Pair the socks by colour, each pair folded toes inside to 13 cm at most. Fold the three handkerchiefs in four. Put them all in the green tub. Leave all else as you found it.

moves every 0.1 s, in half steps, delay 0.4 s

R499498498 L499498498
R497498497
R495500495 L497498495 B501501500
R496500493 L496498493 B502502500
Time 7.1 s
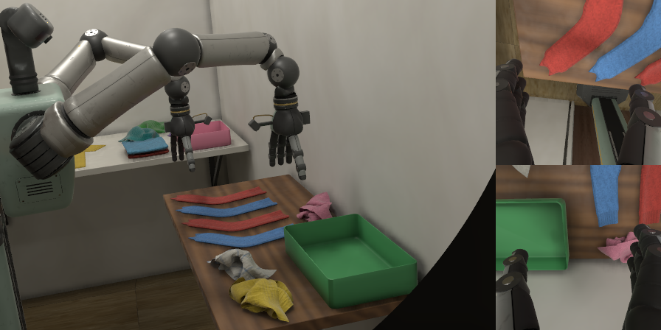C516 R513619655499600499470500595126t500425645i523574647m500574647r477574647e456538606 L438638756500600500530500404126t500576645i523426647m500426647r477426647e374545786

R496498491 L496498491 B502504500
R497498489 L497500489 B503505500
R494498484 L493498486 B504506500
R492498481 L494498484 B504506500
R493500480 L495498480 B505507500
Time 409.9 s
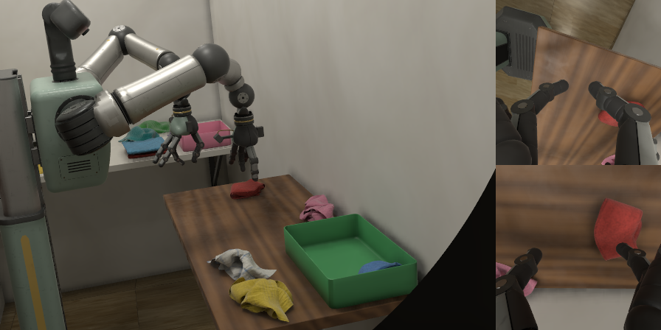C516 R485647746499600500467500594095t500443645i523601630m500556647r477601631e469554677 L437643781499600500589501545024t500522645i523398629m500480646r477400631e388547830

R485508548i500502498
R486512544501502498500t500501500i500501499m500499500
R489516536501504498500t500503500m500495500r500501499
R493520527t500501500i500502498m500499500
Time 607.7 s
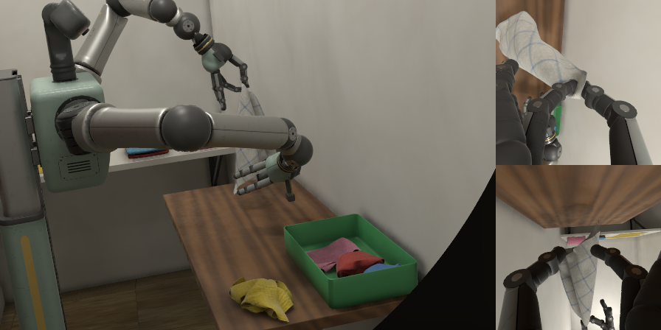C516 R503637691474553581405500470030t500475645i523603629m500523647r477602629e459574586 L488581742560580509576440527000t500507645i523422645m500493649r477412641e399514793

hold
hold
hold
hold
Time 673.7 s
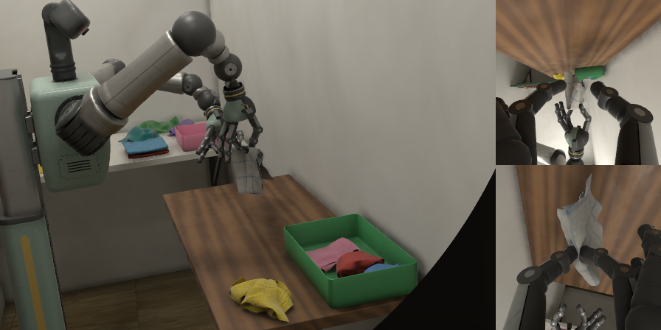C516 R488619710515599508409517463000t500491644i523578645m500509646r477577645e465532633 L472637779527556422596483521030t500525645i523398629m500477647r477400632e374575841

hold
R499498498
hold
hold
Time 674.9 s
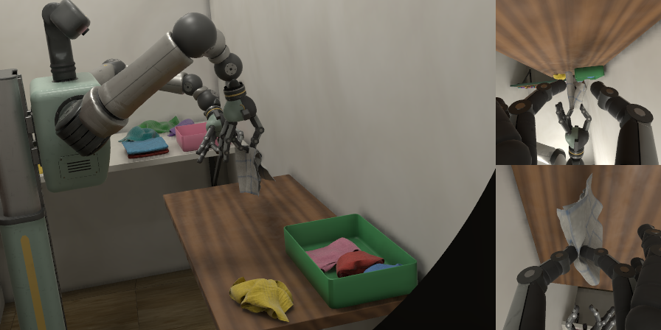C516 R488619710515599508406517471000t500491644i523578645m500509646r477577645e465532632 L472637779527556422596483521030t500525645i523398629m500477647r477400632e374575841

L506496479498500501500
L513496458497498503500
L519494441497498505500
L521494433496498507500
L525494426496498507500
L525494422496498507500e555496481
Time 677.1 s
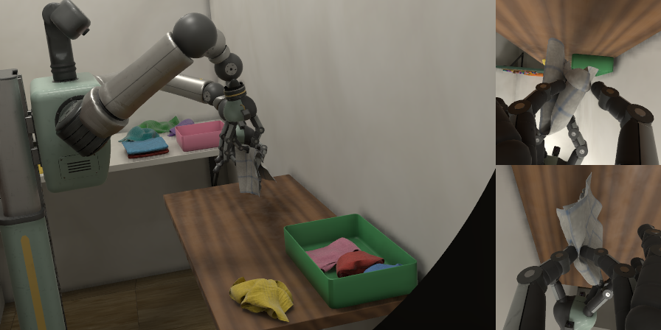C516 R488619709515599508406517471000t500491644i523578645m500509646r477577645e465532632 L488636727522553418596500527032t500526645i523398629m500476647r477400632e408579827

L499502496t500494500m500505500
Lm500505500
Lt500494500m500505500
Lt500494500m500505500
Lt500494500m500505500
Lt500494500m500505500
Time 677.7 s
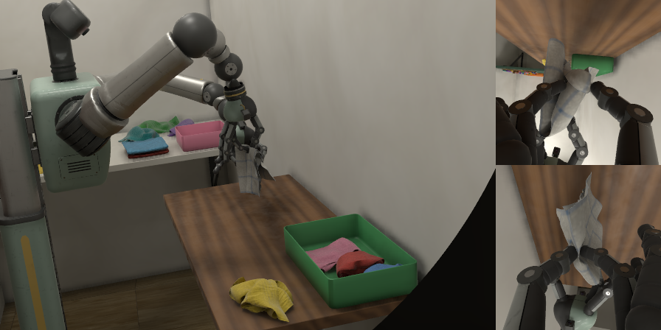C516 R488619709515599508406517471000t500491644i523578645m500509646r477577645e465532632 L488636727522553418596500527026t500523645i523398629m500479647r477401632e408579827

Lt500494500m500505500
Lt500494500m500505500
Lt500494500m500505500
L500502500t500494500m500506500
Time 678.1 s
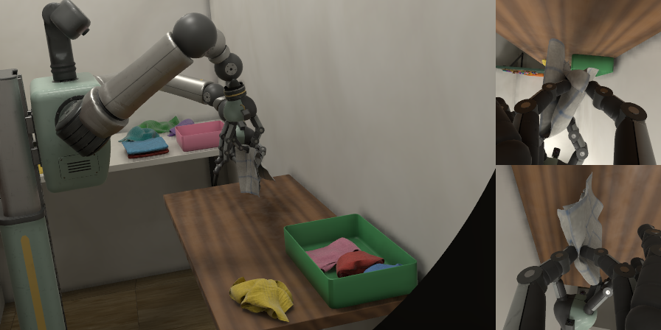C516 R488619709515599508406517471000t500491644i523578645m500509646r477577645e465532632 L488636727522553418596500527014t500516645i523398629m500485647r477401632e408579827

L500508500t500494500m500506500
L498510499t500494499m500507499
L498510499t500493499m500508499
L499510502t500495498i500501501m500508497r500497497
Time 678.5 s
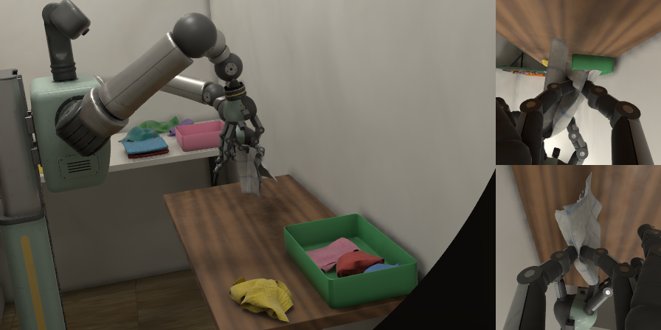C516 R488619709515599508406517471000t500491644i523578645m500509646r477577645e465532632 L489636727522553418596500527002t500510645i523398629m500490647r477401632e408579827

L499510502t500494497i500502502m500510496r500499499e506500500
L498510501t500493497i500503503r500500499e504500499
L498510499i500504504r500501500e505502497
L500510500i500506504
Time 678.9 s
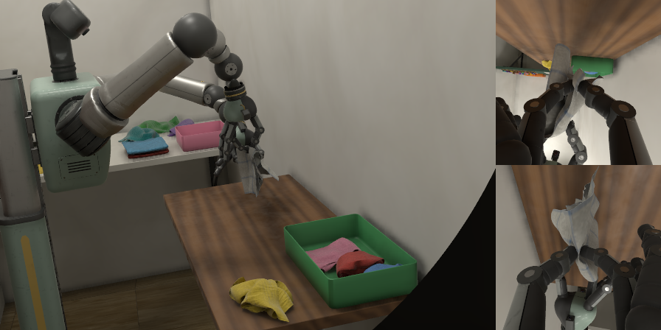C516 R488619709515599508406517471000t500491644i523578645m500509646r477577645e465532632 L489639727522553418596500527000t500508647i523398629m500490649r477401632e408581827

L499510502i500505504
L498512501
L499510502i500503502r500496497
L499510502
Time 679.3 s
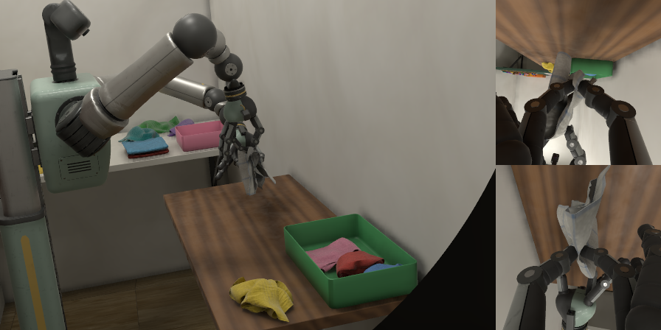C516 R488619710515599508406517471000t500491644i523578645m500509646r477577645e465532632 L489641728522553418596500527000t500508646i523401632m500491649r477405636e409580826

L499510502
L499512502
R498498499 L498498499
hold
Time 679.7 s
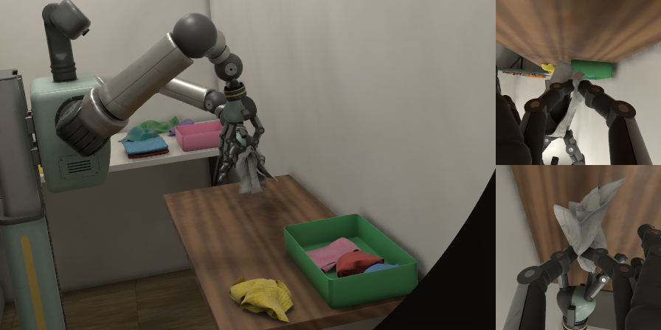C516 R488619710515599508406517470000t500491644i523578645m500509646r477577645e465532632 L489643728522553418596500527000t500508646i523406636m500490649r477406636e409582826

hold
L496498499
hold
hold
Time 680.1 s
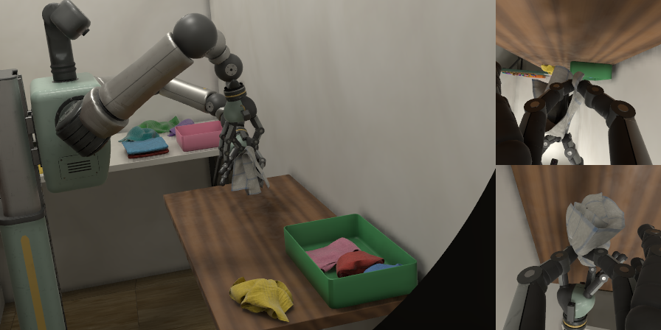C516 R488619710515599508406517471000t500491644i523577645m500509646r477577645e465532633 L489644728522553418596500527000t500508646i523407637m500490649r477403634e409582826

hold
hold
hold
hold
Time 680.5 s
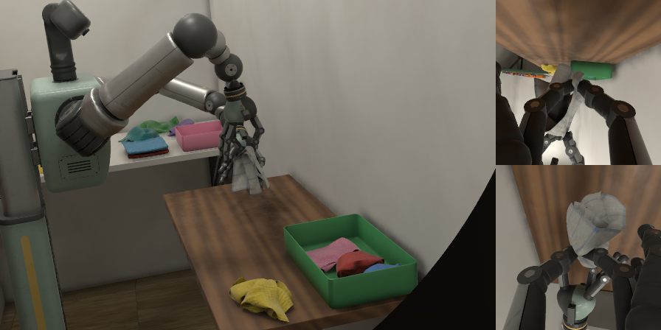C516 R488619710515599508406517471000t500491644i523578645m500509646r477577645e465532633 L489644728522553418596500527000t500508646i523407637m500490649r477403634e409582826

hold
hold
hold
hold
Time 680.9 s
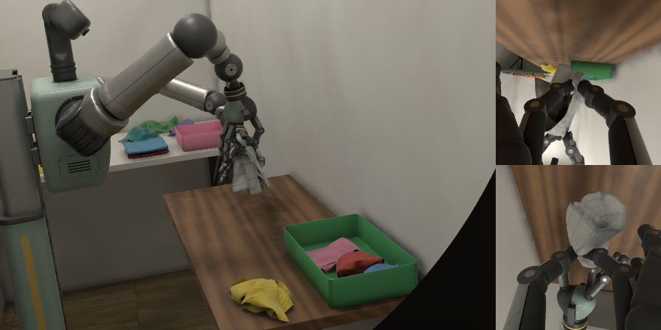C516 R488619710515599508406517471000t500491644i523578645m500509646r477577645e465532633 L489644728522553418596500527000t500508646i523407637m500490649r477403634e409582826

hold
hold
hold
hold
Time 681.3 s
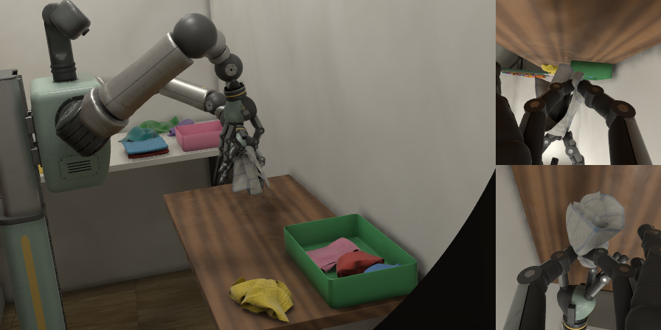C516 R488619710515599508406517471000t500491644i523578645m500509646r477577645e465532633 L489644728522553418596500527000t500508646i523407637m500490649r477403634e409582826

hold
Li500499499m500510496
L498500499t500494498i500498499m500509497r500499499
L499504502i500497498r500498498
L499508504
L498510506t500495498i500498498m500509497r500497497
L498510506r500496496
L498512506i500498499
